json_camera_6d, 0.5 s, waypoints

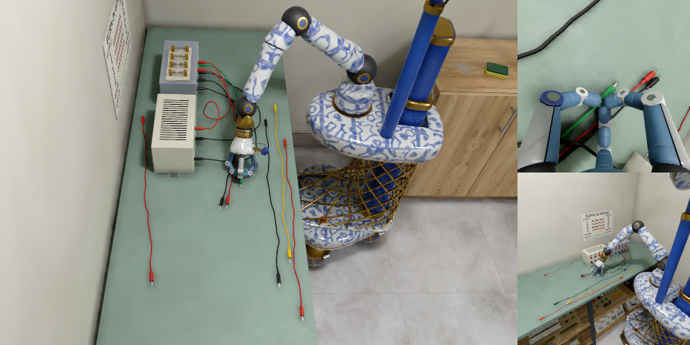R -65 17 1804, -9 95 30, -87 7 -49, 6, tips 0 -13 131, 8 5 130, -8 6 131. Base. Camera 1397, 7 -65 -76
{"arm": {"position": [-0.065, 0.017, 1.804], "rotation": [0.490, 0.306, -0.817, -0.867, 0.075, -0.492], "gripper": 0.006, "thumb": [0.000, -0.013, 0.131], "index": [0.008, 0.005, 0.130], "middle": [-0.008, 0.006, 0.131]}, "base": [0.000, 0.000, 0.000]}

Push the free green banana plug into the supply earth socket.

{"arm": {"position": [-0.061, -0.025, 1.771], "rotation": [0.489, 0.304, -0.817, -0.868, 0.075, -0.492], "gripper": 0.000, "thumb": [0.000, -0.008, 0.129], "index": [0.005, 0.003, 0.128], "middle": [-0.004, 0.002, 0.127]}, "base": [0.000, 0.000, 0.000]}
